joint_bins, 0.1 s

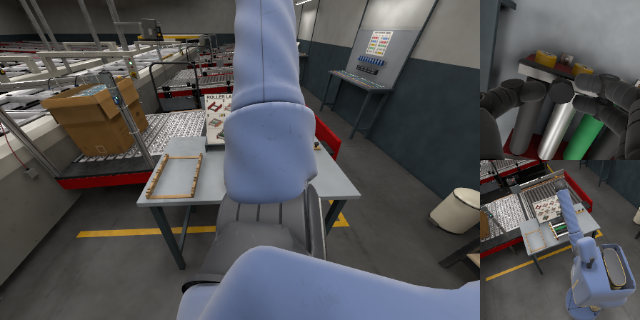R joints -17 137 -79 104 11 30 -21, 180 -953 98, -1 0 -100, -57 82 1, 33, tips 0 -28 159, 15 26 160, -15 27 160. Torso joints 673. Base. Head -74 37. Camera 77 -94 653, 22 -77 -60, -96 -28 0

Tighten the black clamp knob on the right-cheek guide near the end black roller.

121 129 126 128 138 127 91 55 128 128 128 128 128 128 128 128 128 128 128 128 128 128 128
